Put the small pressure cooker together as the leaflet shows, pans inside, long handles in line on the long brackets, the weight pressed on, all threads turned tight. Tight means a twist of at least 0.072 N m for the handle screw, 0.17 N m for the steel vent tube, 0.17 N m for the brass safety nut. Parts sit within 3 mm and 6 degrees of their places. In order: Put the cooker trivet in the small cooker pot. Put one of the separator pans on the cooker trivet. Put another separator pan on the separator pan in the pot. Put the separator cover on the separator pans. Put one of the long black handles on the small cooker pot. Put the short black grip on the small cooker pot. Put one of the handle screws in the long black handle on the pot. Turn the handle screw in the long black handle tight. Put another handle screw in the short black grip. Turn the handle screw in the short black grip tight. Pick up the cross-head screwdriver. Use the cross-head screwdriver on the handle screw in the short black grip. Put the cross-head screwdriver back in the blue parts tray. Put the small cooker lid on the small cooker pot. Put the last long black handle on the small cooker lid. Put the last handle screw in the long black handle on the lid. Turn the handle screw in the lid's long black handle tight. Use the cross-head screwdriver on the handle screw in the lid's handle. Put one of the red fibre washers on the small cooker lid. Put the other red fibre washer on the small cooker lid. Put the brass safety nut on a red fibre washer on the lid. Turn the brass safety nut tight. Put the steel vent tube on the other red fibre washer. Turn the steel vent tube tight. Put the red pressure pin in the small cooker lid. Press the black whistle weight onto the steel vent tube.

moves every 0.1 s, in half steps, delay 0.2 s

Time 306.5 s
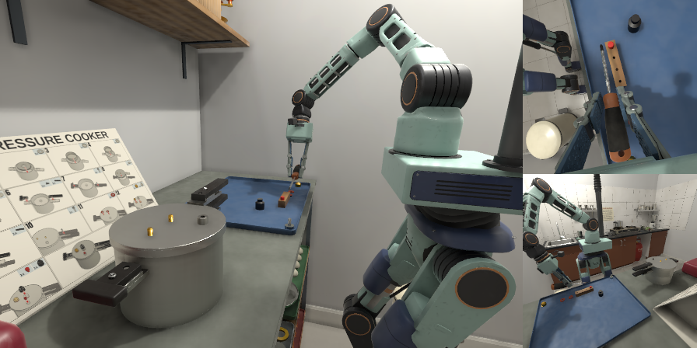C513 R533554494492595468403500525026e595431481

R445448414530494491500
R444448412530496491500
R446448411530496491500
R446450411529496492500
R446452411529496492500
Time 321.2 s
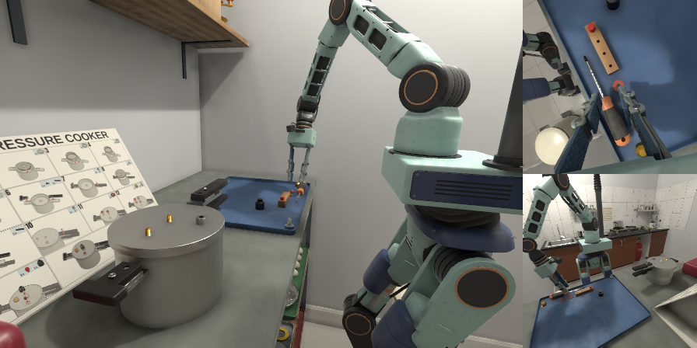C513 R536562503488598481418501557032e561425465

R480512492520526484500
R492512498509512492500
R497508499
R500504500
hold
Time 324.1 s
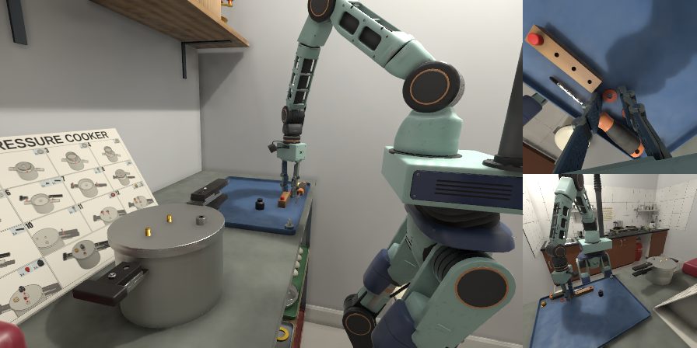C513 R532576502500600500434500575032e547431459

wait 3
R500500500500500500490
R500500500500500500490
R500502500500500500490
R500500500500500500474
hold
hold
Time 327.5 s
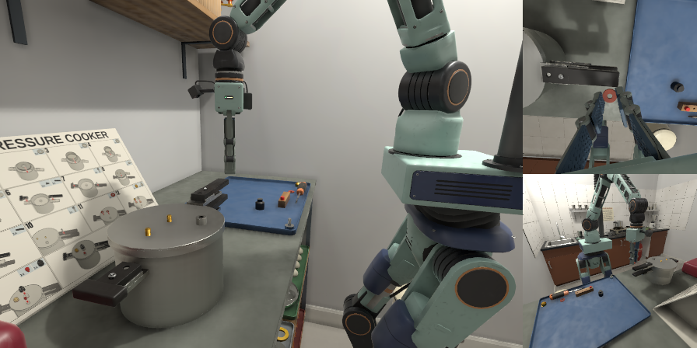C513 R480533406501600501499500600023e552413393

R444502391498522501500
R442502392498522501500
R443502393498522501500e473548443
R447506396498522501500e472552446
R451508405499520503500
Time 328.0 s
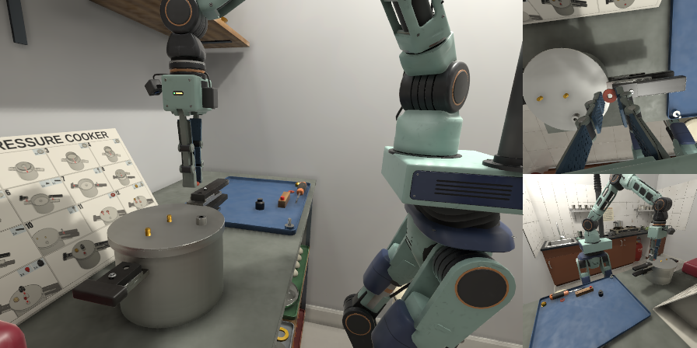C513 R466533379501600500518500598023e544425378

R466514436499514503500
R483518468498508501500
R495514489
R499506498
hold
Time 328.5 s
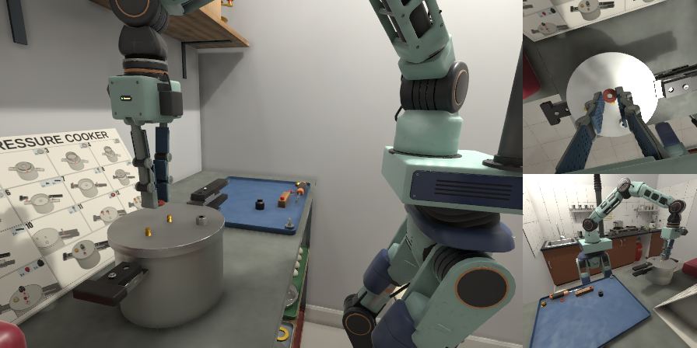C513 R458537364501600500529500596023e539434371

hold
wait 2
R509504499
R519508496
R524510493
R524510493
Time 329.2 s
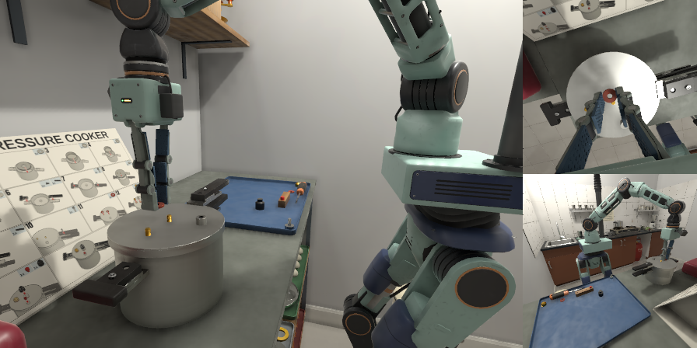C513 R460538364500600500529500596023e540433371

R517506496
R506502498
hold
hold
R500502500
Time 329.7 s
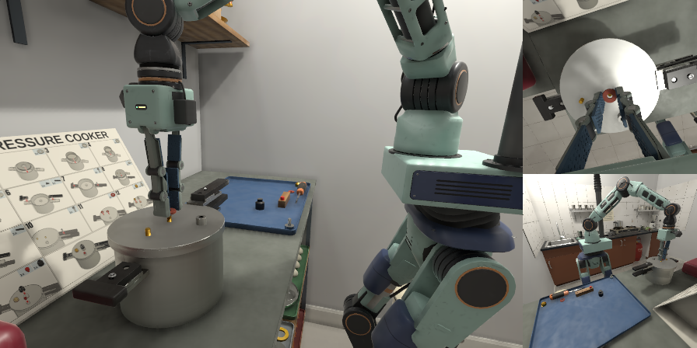C513 R463539363500600500529500596023e542431370

R502506499
R502510499
R500510500
R500508500
R500508500
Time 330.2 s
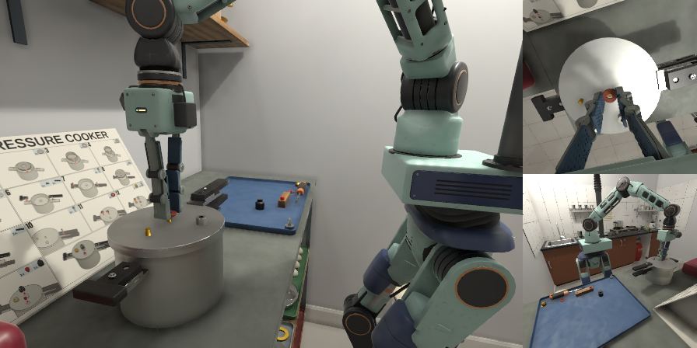C513 R464541363500600500529500596023e541432370

R500510500
R500510500
R500508500
hold
hold
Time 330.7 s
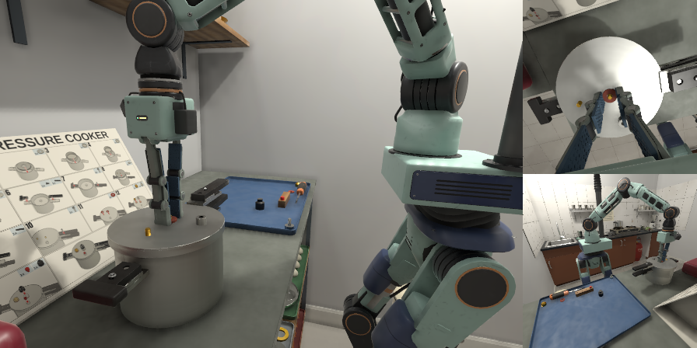C513 R464543363500600500529500596023e541433370

hold
R503502501
R504502499
R506502498
R506502498500500500500
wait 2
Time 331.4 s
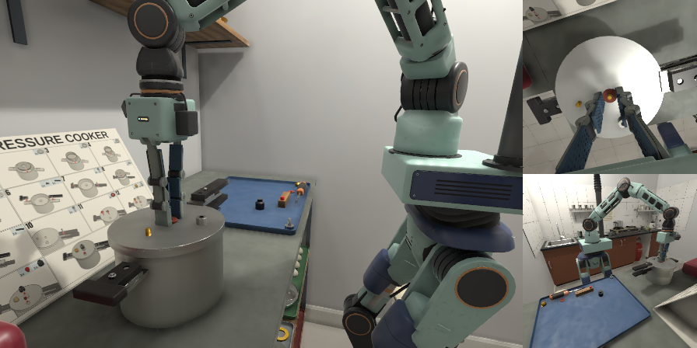C513 R464543363500600500529500596023e542432370

hold
R502502499500500500510
R502502499500500500509
hold
R499502498
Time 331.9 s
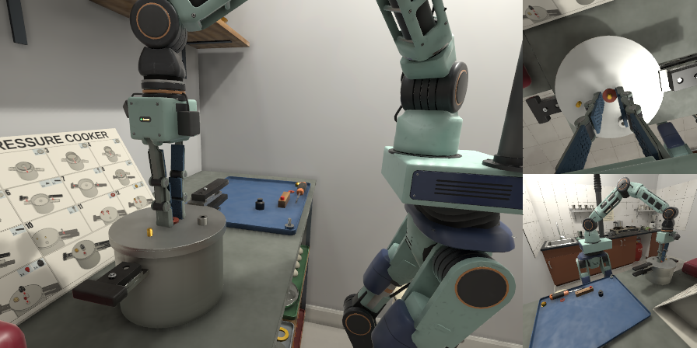C513 R465543363500600500529500596032e542432370

hold
hold
R499490498
R501478504
R511462526
R523454554
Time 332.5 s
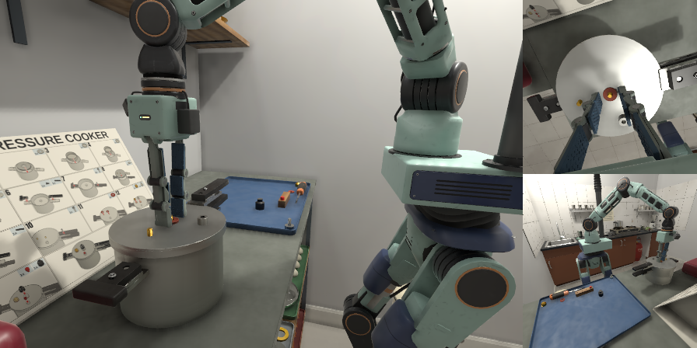C513 R465541363500600500529500596032e543431370

R535462583500498500500
R545482603e530454543
R548494611e527460542
R550498614e523464547
R550500611e520468547
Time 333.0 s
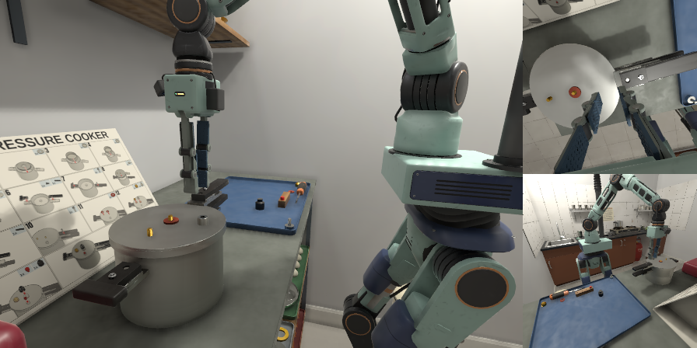C513 R477534389499600500528501596032e550418381

R550500611502498499500e518472546
R549500609e515476546
R549504612502498499500e512482545
R548514611e504490544
R548522608e495494542
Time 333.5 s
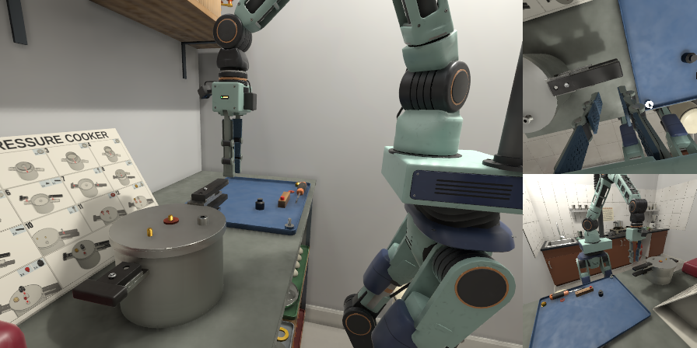C513 R489534416499600500527501596032e556411394

R550528607502498499500e490498541
R550530607e484504543
R548532608
R548532608
R548532608502498499500
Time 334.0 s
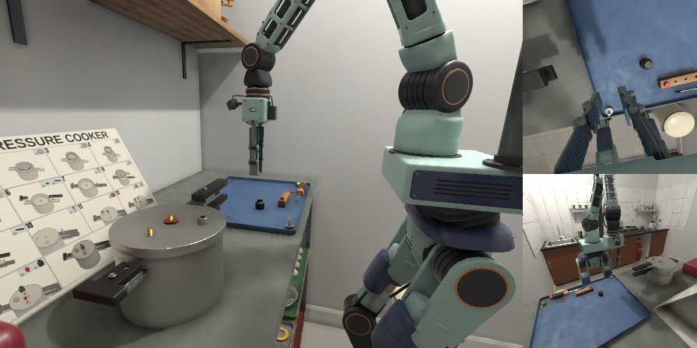C513 R503542446500600499525501597032e552410407

R550532607
R548532608
R549532609e478524566
R550532607500498500500e480528570
R549532605
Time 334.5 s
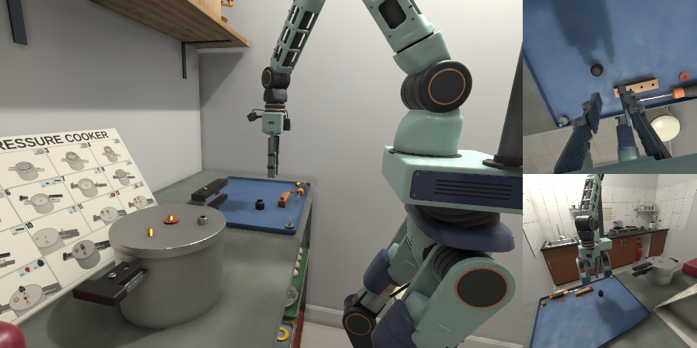C513 R518552478500600499524501597032e546415425

R549532605
R550532607
R547532603503498501500
R543530594
R530528564
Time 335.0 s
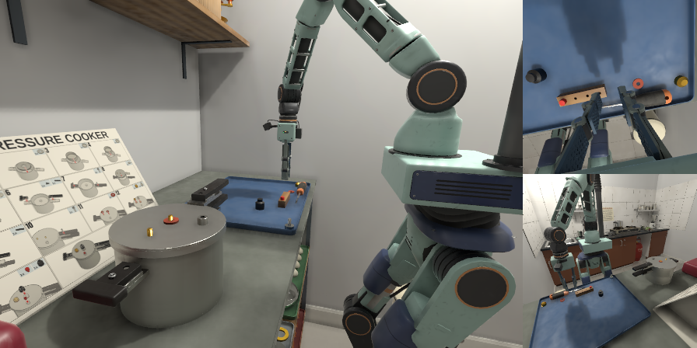C513 R531560507500600499523501597032e545425447

R514522531e495522525
R502514510
hold
R500502500
R499500498500500500500
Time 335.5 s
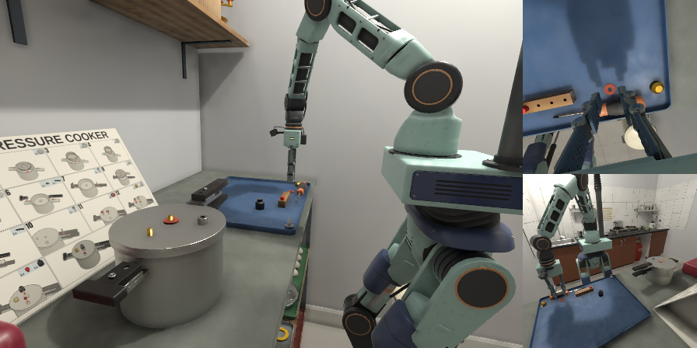C513 R534565513500600500523500597032e544430455

R499500498
hold
hold
R503506498
R506516498
R504528499
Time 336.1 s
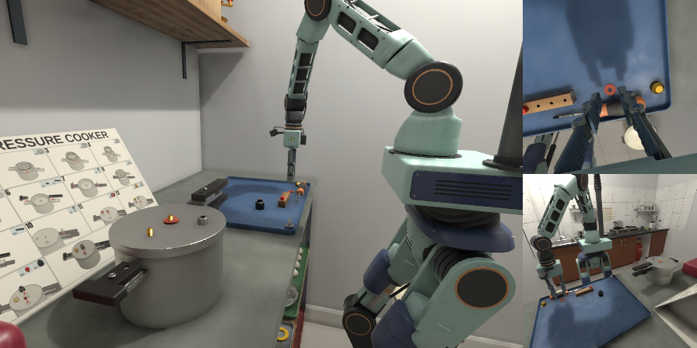C513 R534565513500600500523500597032e544430455

R503536498
R502534499
R500522500
R500512500
R500504500
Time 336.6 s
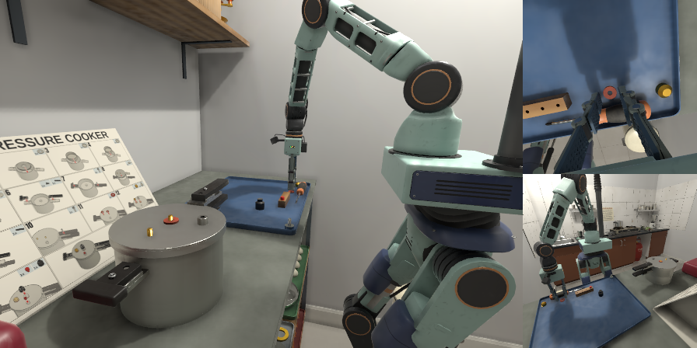C513 R535573513500600500523500597032e543434459

R500502500
hold
hold
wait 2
R500504500
R501508502
